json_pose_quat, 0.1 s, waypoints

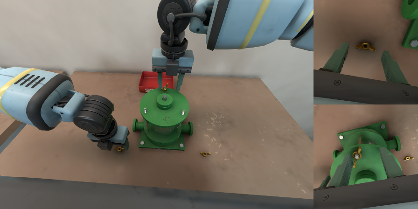R 503 -20 213, 1 0 -100, -2 -100 0, 52. L 344 165 45, 0 0 -100, -6 -100 0, 62. Base. Camera 193 5 483, 64 4 -77, 6 -100 0
{"right": {"position": [0.503, -0.020, 0.213], "rotation": [0.001, 1.000, -0.009, 0.005], "gripper": 0.052}, "left": {"position": [0.344, 0.165, 0.045], "rotation": [0.002, -1.000, 0.031, 0.002], "gripper": 0.062}, "base": [0.000, 0.000, 0.000]}

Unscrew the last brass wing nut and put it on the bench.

{"right": {"position": [0.485, -0.039, 0.215], "rotation": [0.001, 1.000, -0.002, 0.003]}, "left": {"position": [0.343, 0.165, 0.046], "rotation": [0.001, -1.000, 0.030, 0.003]}}
